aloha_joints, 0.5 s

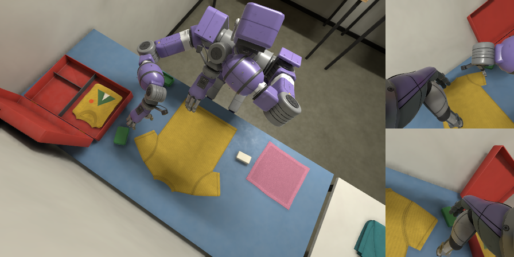R joints 92 50 -55 108 40 -98 71, 573 -256 938, 0 0 -100, 88 -48 0, 83, tips 15 -2 124, 21 95 126, 4 96 125, -12 96 122. L joints 148 13 -77 112 85 -102 96, 407 -66 1144, 0 0 -100, -100 3 0, 82, tips 15 2 125, 21 -95 126, 4 -96 125, -12 -96 122. Torso joints 381. Base. Camera 777 87 1899, -31 -11 -94, -53 84 8
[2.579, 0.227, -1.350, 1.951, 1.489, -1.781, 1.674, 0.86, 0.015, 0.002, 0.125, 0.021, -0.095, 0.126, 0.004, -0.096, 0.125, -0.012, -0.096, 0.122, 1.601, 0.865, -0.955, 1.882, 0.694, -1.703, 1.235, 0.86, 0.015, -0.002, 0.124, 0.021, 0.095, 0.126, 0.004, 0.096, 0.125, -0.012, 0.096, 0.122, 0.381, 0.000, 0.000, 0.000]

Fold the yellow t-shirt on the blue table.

[2.532, 0.120, -1.486, 2.080, 1.387, -1.633, 1.805, 0.55, 0.015, -0.014, 0.124, 0.021, -0.083, 0.126, 0.004, -0.084, 0.125, -0.012, -0.083, 0.122, 1.584, 0.817, -0.983, 1.803, 0.640, -1.657, 1.249, 0.46, 0.016, 0.019, 0.124, 0.021, 0.080, 0.126, 0.004, 0.082, 0.125, -0.012, 0.082, 0.122, 0.381, 0.000, 0.000, 0.000]
